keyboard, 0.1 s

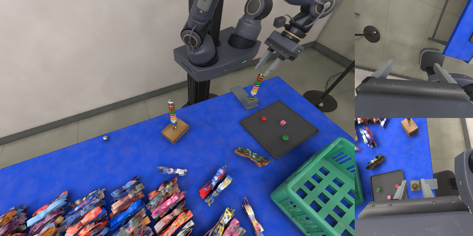R 291 406 509, -47 87 -17, -35 0 94, 37. L 746 284 783, 0 100 0, -86 0 -51, 110. Base. Camera 607, -6 80 59, 100 8 0

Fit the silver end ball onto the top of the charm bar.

R> a16 r5 s13 l1
